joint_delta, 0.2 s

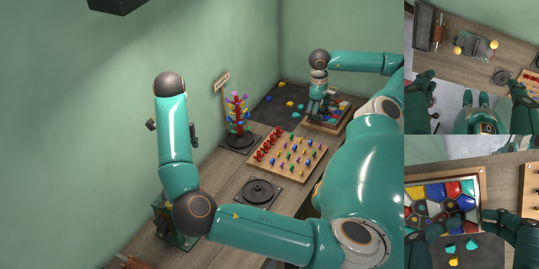R joints -32 72 60 124 -89 99 121, 238 -514 49, -4 2 -100, 32 95 1, 31, tips 0 -25 130, 12 23 131, -12 24 131. L joints 131 49 -62 79 -72 114 -23, 501 79 308, 0 0 -100, 0 -100 0, 126, tips 0 75 145, 12 -74 147, -12 -74 147. Torso joints 398. Base. Camera 78 821 1080, 34 -70 -63, -93 -34 -13

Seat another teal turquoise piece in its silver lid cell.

R514528483440497488501502t500499500i500501500m500501500 L495500499501499497499500 T502 B500500500
